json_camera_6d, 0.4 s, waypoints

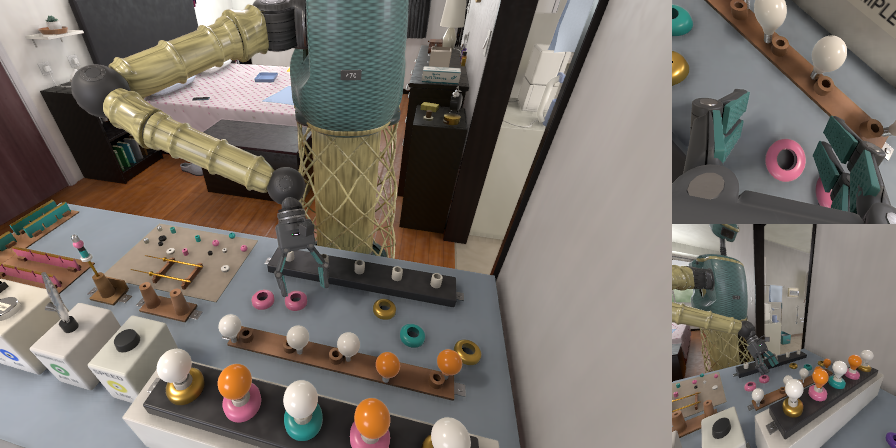R -72 140 776, 18 98 -4, -96 17 -21, 80. Camera 656, -1 -79 -61
{"arm": {"position": [-0.072, 0.140, 0.776], "rotation": [0.201, -0.072, -0.977, -0.963, 0.169, -0.210], "gripper": 0.080}}

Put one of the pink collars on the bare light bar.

{"arm": {"position": [-0.082, 0.135, 0.776], "rotation": [0.230, -0.077, -0.970, -0.951, 0.194, -0.241], "gripper": 0.080}}
